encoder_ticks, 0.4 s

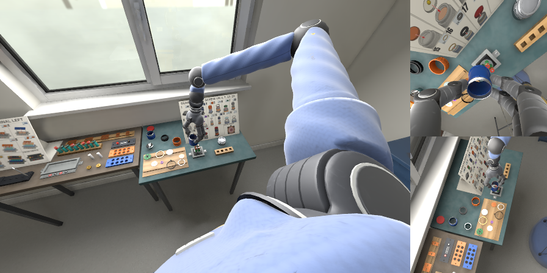R joints 110 57 -124 116 -62 12 -53, 644 -323 147, -7 20 -98, -94 -34 0, 43, tips 0 -33 177, 15 33 178, -15 32 178. Torso joints 666. Head -35 46. Camera 121 -53 762, 57 -39 -72, -57 -82 0
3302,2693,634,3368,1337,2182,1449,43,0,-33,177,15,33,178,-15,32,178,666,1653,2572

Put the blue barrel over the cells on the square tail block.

3270,2721,657,3370,1318,2191,1341,28,0,-20,173,15,23,176,-15,22,176,667,1654,2572
